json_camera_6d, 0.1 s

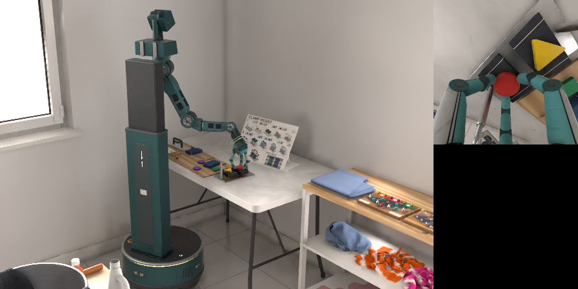R 143 131 3456, 1 95 32, -76 -20 62, 45, tips 0 -30 152, 28 16 152, -26 15 152. Base. Camera 1288, 0 -95 -32
{"arm": {"position": [0.143, 0.131, 3.456], "rotation": [-0.648, 0.246, -0.721, -0.761, -0.201, 0.616], "gripper": 0.045, "thumb": [0.000, -0.030, 0.152], "index": [0.028, 0.016, 0.152], "middle": [-0.026, 0.015, 0.152]}, "base": [0.000, 0.000, 0.000]}

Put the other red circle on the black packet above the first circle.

{"arm": {"position": [0.143, 0.131, 3.456], "rotation": [-0.648, 0.246, -0.721, -0.761, -0.202, 0.616], "gripper": 0.045, "thumb": [0.000, -0.031, 0.152], "index": [0.029, 0.016, 0.152], "middle": [-0.027, 0.015, 0.152]}, "base": [0.000, 0.000, 0.000]}
